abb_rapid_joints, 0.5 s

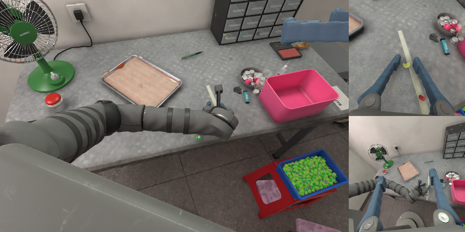R joints 62 49 -22 140 -120 88 10, 421 -82 499, 48 76 -43, 78 -59 -18, 124. L joints 44 16 -79 94 29 -103 -61, 591 31 21, 74 13 -66, 17 -99 0, 36. Camera 86 25 664, 52 19 -83, 35 -94 0
T_ROB_R: MoveAbsJ [61.6,48.7,-22.4,140.2,-120.5,88.4,9.8], vmax, fine, tool0;
T_ROB_R: g_MoveTo 124.0;
T_ROB_L: MoveAbsJ [43.9,16.0,-79.0,94.5,29.3,-102.8,-61.4], vmax, fine, tool0;
T_ROB_L: g_MoveTo 35.9;

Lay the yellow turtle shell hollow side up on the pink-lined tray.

T_ROB_L: MoveAbsJ [44.1,16.5,-77.9,96.4,30.7,-104.8,-61.7], vmax, fine, tool0;
T_ROB_L: g_MoveTo 17.9;
